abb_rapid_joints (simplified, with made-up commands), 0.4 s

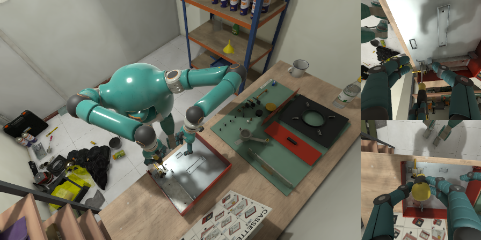R joints 157 23 -117 65 -31 86 108, 472 72 197, -8 -6 -100, -61 79 0, 23, tips 0 -21 144, 12 17 145, -12 20 146. L joints 121 93 -79 123 -62 72 72, 428 192 142, 11 -35 -93, 96 27 1, 46, tips 0 32 145, 12 -31 147, -12 -31 146. Torso joints 410. Base. Camera 820 223 972, -56 -1 -83, 17 98 -13
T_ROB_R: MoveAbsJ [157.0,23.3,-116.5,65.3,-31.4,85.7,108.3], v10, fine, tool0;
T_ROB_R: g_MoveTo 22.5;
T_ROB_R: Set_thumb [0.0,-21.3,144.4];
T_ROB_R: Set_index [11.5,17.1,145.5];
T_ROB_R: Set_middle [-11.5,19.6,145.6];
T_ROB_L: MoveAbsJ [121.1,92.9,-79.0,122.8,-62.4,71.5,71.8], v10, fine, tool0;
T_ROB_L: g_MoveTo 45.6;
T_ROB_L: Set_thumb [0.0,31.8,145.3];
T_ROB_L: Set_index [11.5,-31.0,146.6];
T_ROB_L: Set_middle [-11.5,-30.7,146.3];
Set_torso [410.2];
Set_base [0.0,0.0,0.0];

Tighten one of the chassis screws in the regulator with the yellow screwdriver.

T_ROB_R: MoveAbsJ [156.6,23.5,-114.7,64.4,-33.2,87.3,101.4], v20, fine, tool0;
T_ROB_R: g_MoveTo 7.9;
T_ROB_R: Set_thumb [0.0,10.2,128.9];
T_ROB_R: Set_index [11.5,-9.9,132.0];
T_ROB_R: Set_middle [-11.5,-5.9,134.1];
T_ROB_L: g_MoveTo 45.4;
T_ROB_L: Set_thumb [0.0,31.6,145.2];
T_ROB_L: Set_index [11.5,-31.1,146.6];
T_ROB_L: Set_middle [-11.5,-30.4,146.2];
Set_base [0.1,0.0,0.0];
